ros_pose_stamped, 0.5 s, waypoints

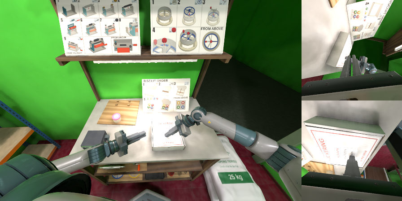R 504 33 894, -19 54 -82, -94 -34 0, 0. L 432 173 948, 76 -61 -23, 40 14 91, 7. Base. Camera 133 27 1519, 71 23 -66, 31 -95 0
right_pose: {position: {x: 0.5035, y: 0.0330, z: 0.8944}, orientation: {x: -0.780, y: 0.549, z: 0.245, w: 0.175}}
right_gripper: {position: 0.0000}
left_pose: {position: {x: 0.4322, y: 0.1732, z: 0.9479}, orientation: {x: 0.635, y: 0.463, z: 0.160, w: 0.597}}
left_gripper: {position: 0.0066}
base: {forward: 0.0000, left: 0.0000, turn_left: 0.000}

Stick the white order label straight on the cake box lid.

right_pose: {position: {x: 0.5293, y: -0.0121, z: 0.9408}, orientation: {x: -0.780, y: 0.550, z: 0.245, w: 0.173}}
right_gripper: {position: 0.0385}
left_pose: {position: {x: 0.4326, y: 0.1739, z: 0.9476}, orientation: {x: 0.635, y: 0.464, z: 0.159, w: 0.597}}
left_gripper: {position: 0.0599}
base: {forward: 0.0001, left: 0.0001, turn_left: 0.000}
